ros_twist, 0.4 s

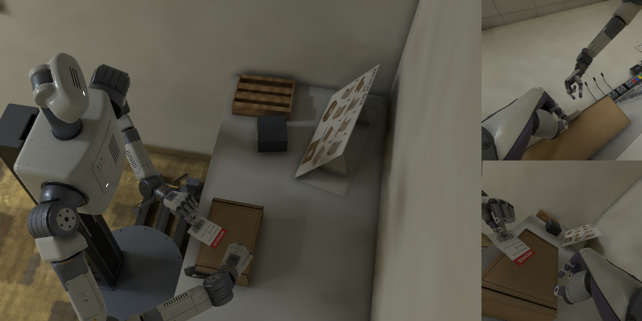R 501 -88 147, 5 30 -95, 17 94 31, 7, tips 15 31 125, 15 62 125, 6 43 74, -10 40 66, -21 39 60. L 334 28 91, 80 -42 -42, -38 20 -91, 0, tips 16 -41 124, 17 -52 126, 6 -44 63, -10 -42 57, -22 -41 52. Camera 686 -720 1793, -13 51 -85, 98 20 -3

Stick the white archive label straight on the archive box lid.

right_twist: {linear: {x: 0.000, y: 0.000, z: 0.000}, angular: {x: 0.00, y: 0.00, z: 0.00}}
right_gripper: {position: 0.007}
right_thumb: {thumb_x: 0.000, thumb_y: 0.000, thumb_z: 0.000}
right_index: {index_x: 0.000, index_y: 0.000, index_z: 0.000}
right_middle: {middle_x: 0.000, middle_y: 0.000, middle_z: 0.000}
right_ring: {ring_x: 0.000, ring_y: 0.000, ring_z: 0.000}
right_little: {little_x: 0.000, little_y: 0.000, little_z: 0.000}
left_twist: {linear: {x: -0.001, y: 0.000, z: 0.025}, angular: {x: -0.05, y: -0.09, z: 0.00}}
left_gripper: {position: 0.000}
left_thumb: {thumb_x: 0.000, thumb_y: 0.000, thumb_z: 0.000}
left_index: {index_x: 0.000, index_y: 0.000, index_z: 0.000}
left_middle: {middle_x: 0.000, middle_y: 0.000, middle_z: 0.000}
left_ring: {ring_x: -0.002, ring_y: -0.004, ring_z: -0.003}
left_little: {little_x: 0.000, little_y: 0.000, little_z: 0.000}
